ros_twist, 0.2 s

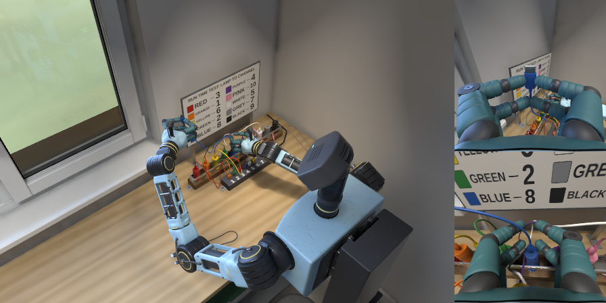R 683 -201 139, 96 9 -26, 8 -100 -6, 14, tips 19 -15 131, 19 15 131, -19 16 131, -19 -15 131. L 626 77 434, 57 -82 0, -82 -57 0, 10, tips 19 13 108, 19 -13 108, -19 -6 109, -19 7 109. Base. Camera -267 610 1294, 55 -45 -70, -64 -77 -2

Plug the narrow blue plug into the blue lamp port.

right_twist: {linear: {x: -0.012, y: -0.003, z: 0.007}, angular: {x: 0.00, y: 0.00, z: 0.00}}
right_gripper: {position: 0.014}
right_thumb: {thumb_x: 0.000, thumb_y: 0.000, thumb_z: 0.000}
right_index: {index_x: 0.000, index_y: 0.000, index_z: 0.000}
right_middle: {middle_x: 0.000, middle_y: 0.000, middle_z: 0.000}
right_ring: {ring_x: 0.000, ring_y: 0.000, ring_z: 0.000}
left_twist: {linear: {x: 0.000, y: 0.000, z: 0.000}, angular: {x: 0.00, y: 0.00, z: 0.00}}
left_gripper: {position: 0.000}
left_thumb: {thumb_x: 0.000, thumb_y: 0.000, thumb_z: 0.000}
left_index: {index_x: 0.000, index_y: 0.000, index_z: 0.000}
left_middle: {middle_x: 0.000, middle_y: 0.000, middle_z: 0.000}
left_ring: {ring_x: 0.000, ring_y: 0.000, ring_z: 0.000}
cmd_vel: {linear: {x: 0.000, y: 0.000}, angular: {z: 0.00}}
